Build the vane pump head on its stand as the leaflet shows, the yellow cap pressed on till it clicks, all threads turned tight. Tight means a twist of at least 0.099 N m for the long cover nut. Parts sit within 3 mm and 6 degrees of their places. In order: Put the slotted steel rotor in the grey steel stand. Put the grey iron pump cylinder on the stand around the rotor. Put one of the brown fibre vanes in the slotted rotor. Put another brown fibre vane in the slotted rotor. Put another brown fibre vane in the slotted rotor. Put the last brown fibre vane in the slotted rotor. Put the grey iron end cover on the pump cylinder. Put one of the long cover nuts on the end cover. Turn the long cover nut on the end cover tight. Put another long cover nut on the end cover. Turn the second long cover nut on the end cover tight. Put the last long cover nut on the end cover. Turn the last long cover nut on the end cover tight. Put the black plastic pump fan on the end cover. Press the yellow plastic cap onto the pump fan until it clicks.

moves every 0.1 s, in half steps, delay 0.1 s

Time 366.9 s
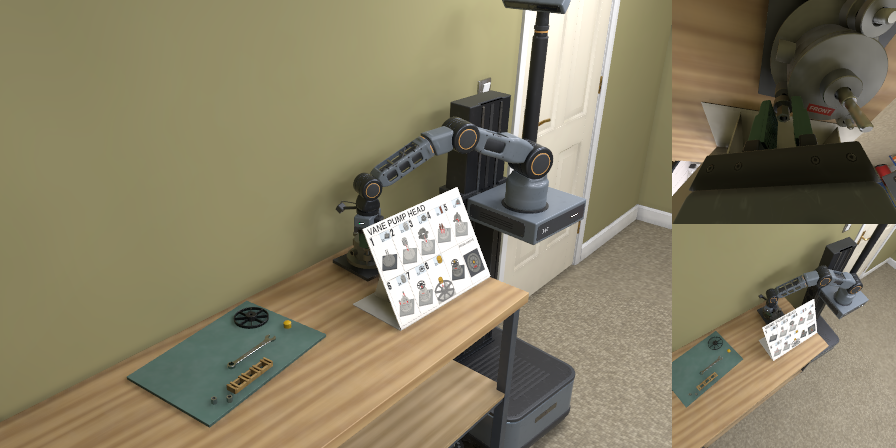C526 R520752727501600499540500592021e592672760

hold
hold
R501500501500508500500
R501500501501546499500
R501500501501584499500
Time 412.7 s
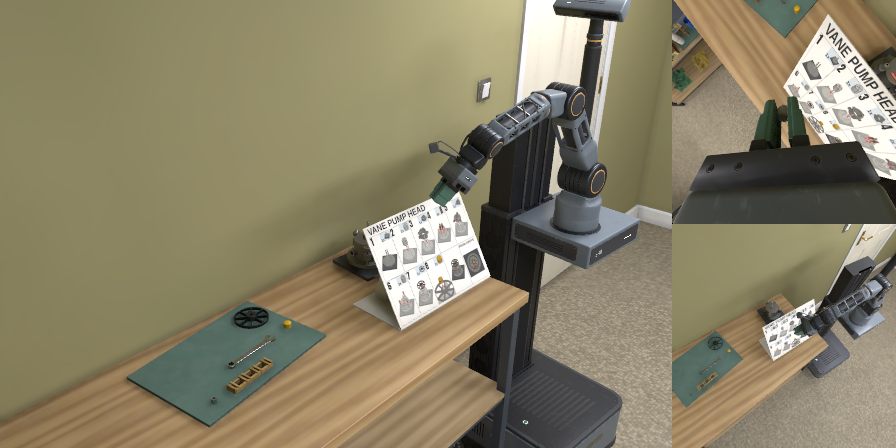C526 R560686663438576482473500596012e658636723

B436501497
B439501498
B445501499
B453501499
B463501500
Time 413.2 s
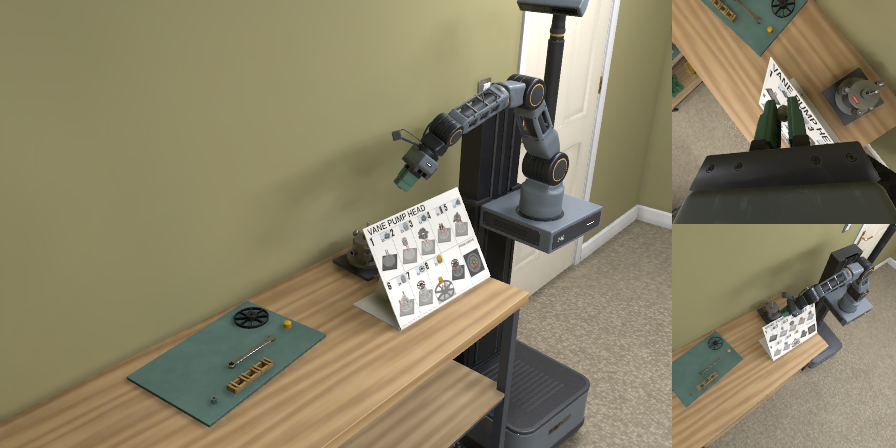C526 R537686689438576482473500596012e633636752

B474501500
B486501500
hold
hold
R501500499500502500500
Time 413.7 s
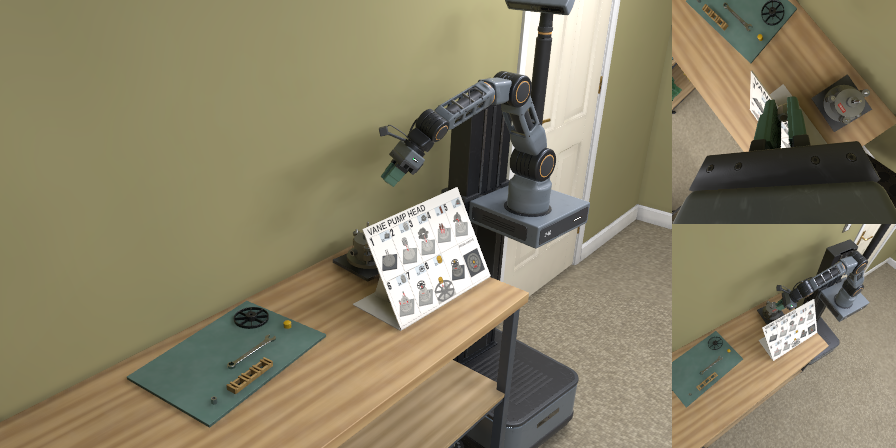C526 R532686695438576483473500596012e628636758

hold
hold
hold
hold
hold
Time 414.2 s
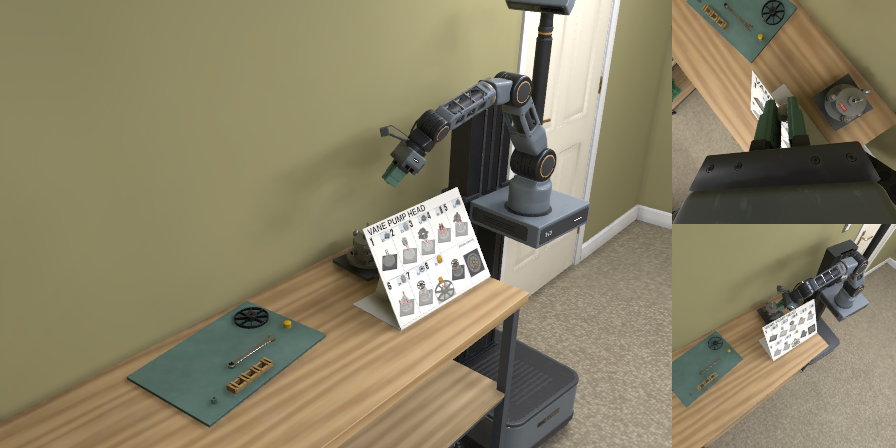C526 R533686695438576483474500596012e628636757

R500486503 B500500500
R501476507500500497500
R503490520501502490500
R501518535504504484500
R501558555506506477500
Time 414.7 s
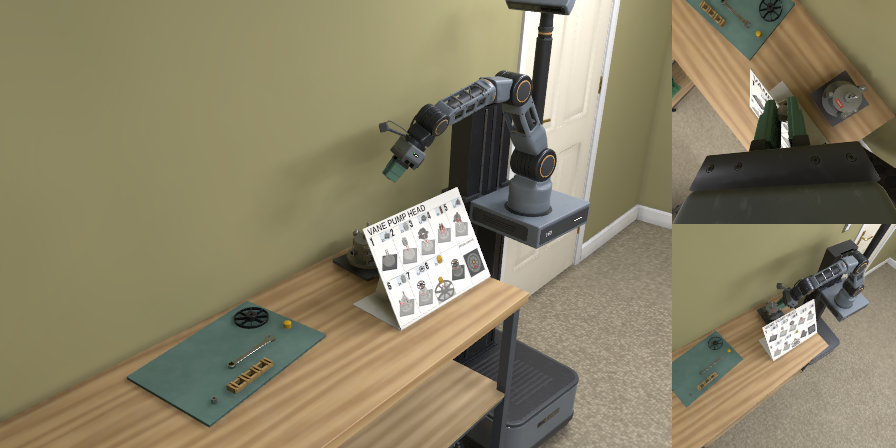C526 R533684698441579484475501597012e628636758

R504588569504506470500
R504604578506506466500
R505608579507506465500
R507610581509508466500
R507610581509508466500
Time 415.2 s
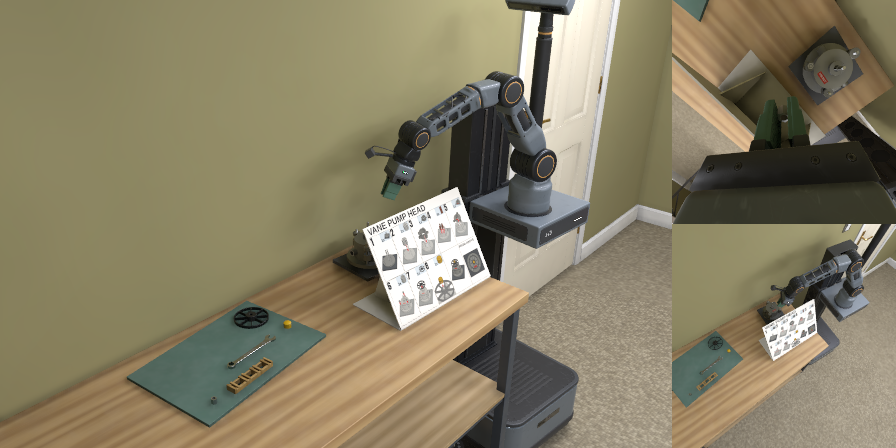C526 R534711719468595493481501598012e621638762

R507608581507508465500
R505606579506506466500
R505604571506506469500
R505596559506506475500
R503574537504504484500
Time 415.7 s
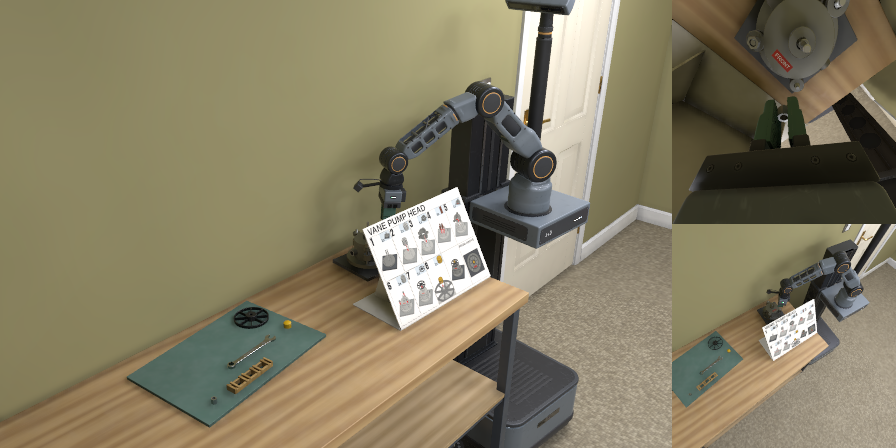C526 R536737738495600499487501599012e610646764

R501550516
R501526504
R500508500500500500500
hold
hold
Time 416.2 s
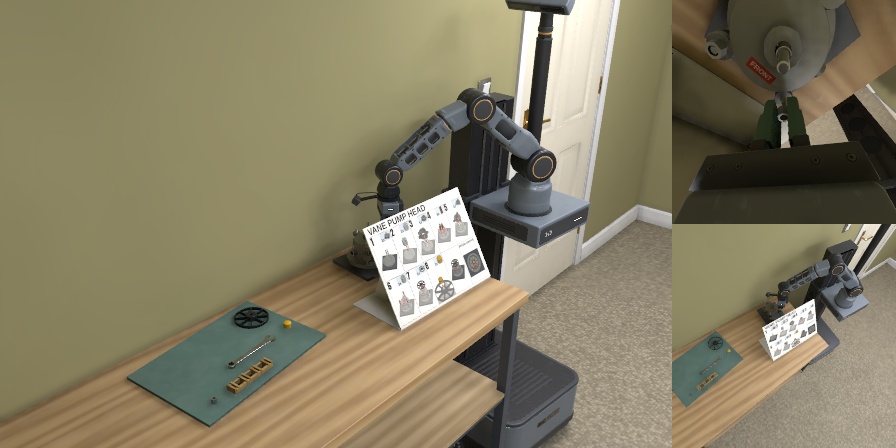C526 R536747741500600500488500599012e604651764

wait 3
R500502500
R503508500501500499500
R503512500
R501510499
R500510500
R500512500
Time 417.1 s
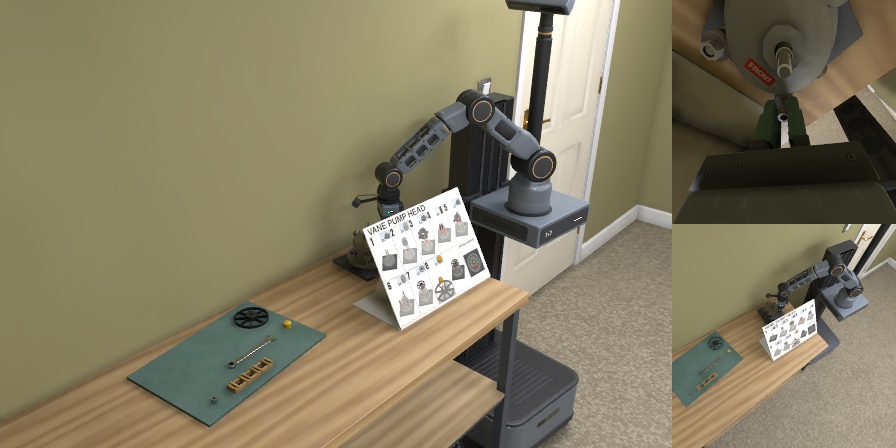C526 R537749741501600501488500599012e603652764

R500512500
R500510500
R500510500
R500508500
R500500500
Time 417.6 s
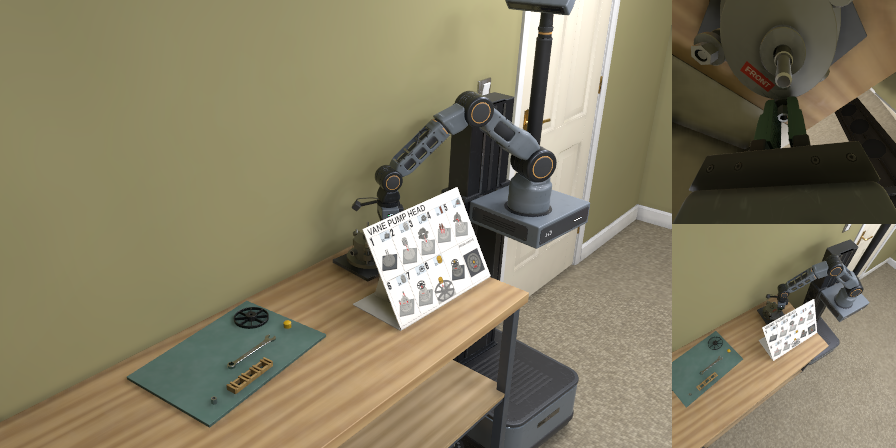C526 R537751741500600500488500599012e602653763

hold
hold
hold
hold
R500500500500544500500
R500500500500586500500
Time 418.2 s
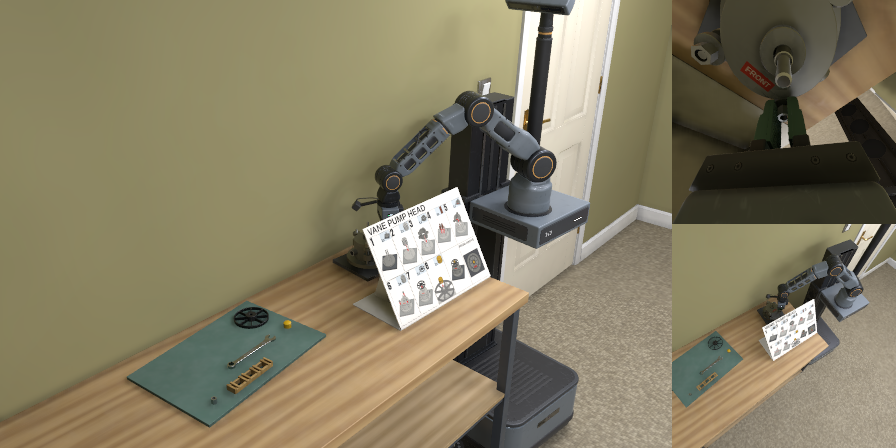C526 R537751741500600500492500600012e602653763

R500500500500602500500
R500500500500604500500
R500500500500604500500
R500500500500604500500
R500500500499604501500
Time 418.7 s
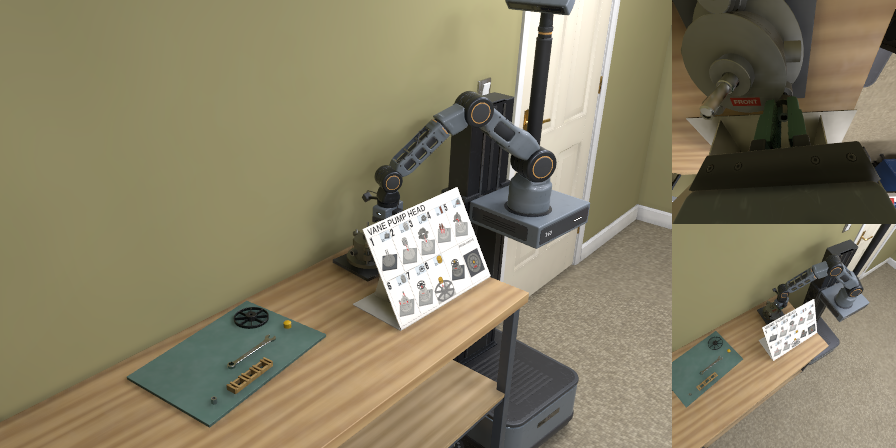C526 R536751741501600501570499571012e602653763

R500500500499604501500
R500500500500604500500
R500500500500604500500
R501500501499604501500
R501500501499604501500
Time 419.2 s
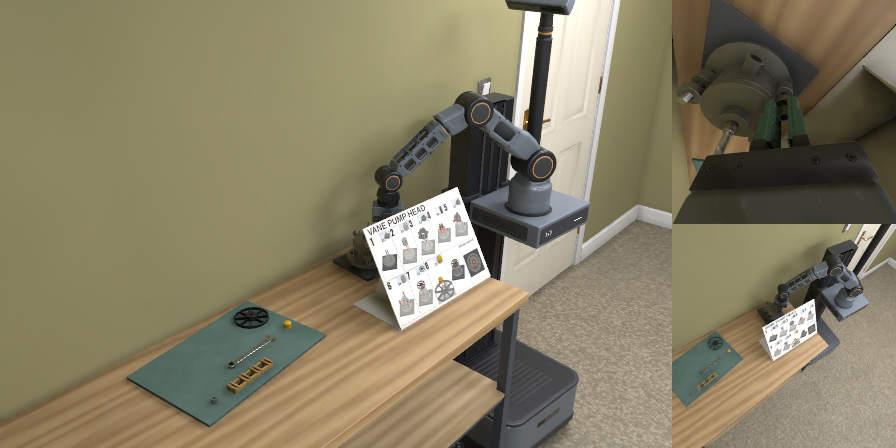C526 R536751741501600501598500482012e602653763

R501498501500606500500
R501498501500606500500
R503498500500604500500
R503498500500604500500
R503498500497604500500
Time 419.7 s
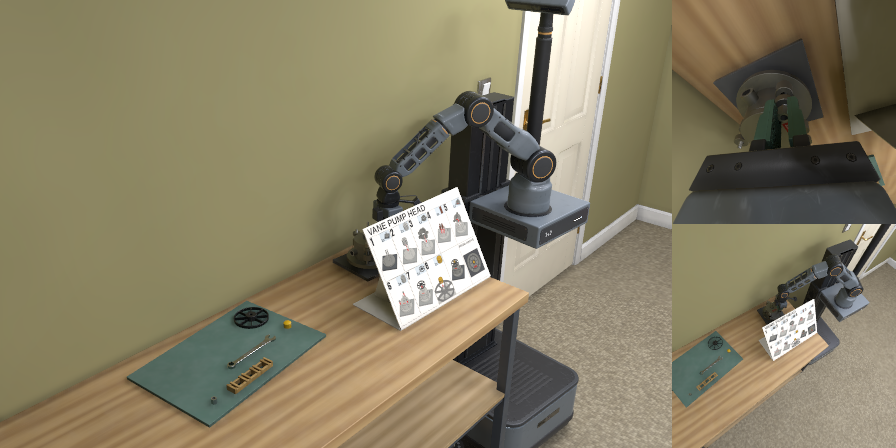C526 R536751741500600501539501408012e602653763

R503498500499604501500
R503498500500604500500
R503498500499604499500
R501498499500604500500
R501498499500604500500
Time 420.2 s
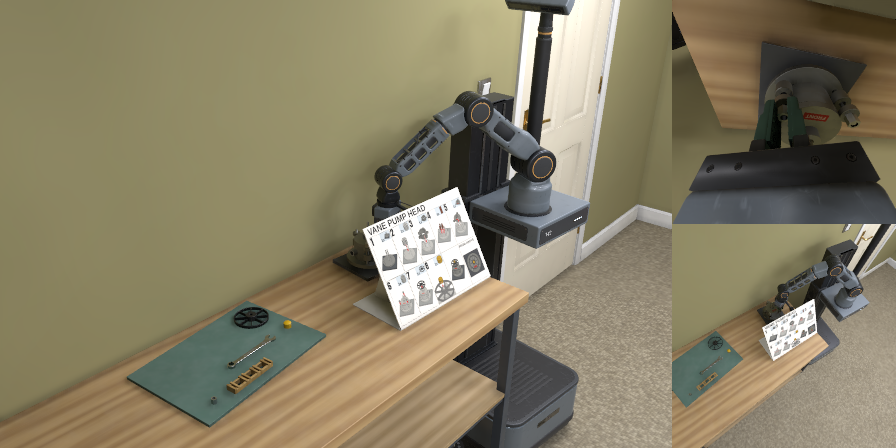C526 R536751741501600501446501416012e602653763

R501498499499604501500
R501498499499604501500
R501498499499604501500
R501498499499606501500
R501498499499606501500
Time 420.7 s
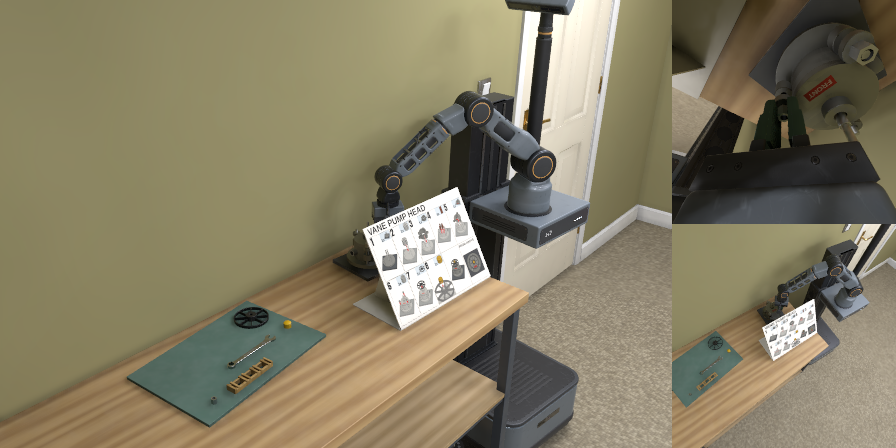C526 R536751741501600501400501497012e602653763

R501498499500604500500
R501498499500604500500
R501498499499596501500
R501498499499560501500
R500498500500522500500
